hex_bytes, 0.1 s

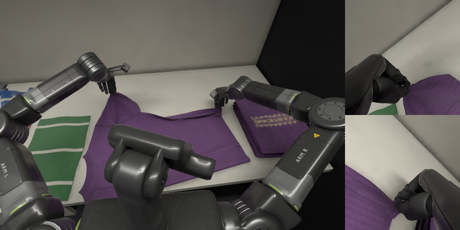R 224 654 646, 0 100 0, -23 0 97, 0, tips 15 40 124, 22 51 126, 2 48 125, -12 47 122, -28 49 109. L -262 538 620, 0 100 0, 17 0 -98, 0, tips 14 -41 125, 22 -52 126, 3 -51 125, -13 -47 122, -27 -49 109. Base. Camera 1525, 0 75 67, 100 0 0

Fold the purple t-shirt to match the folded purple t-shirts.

7FD812812800800800FFF8008008008008008008008008008008008008008008007F97AB84B800800800FFF800800800800800800800800800800800800800800800800800800
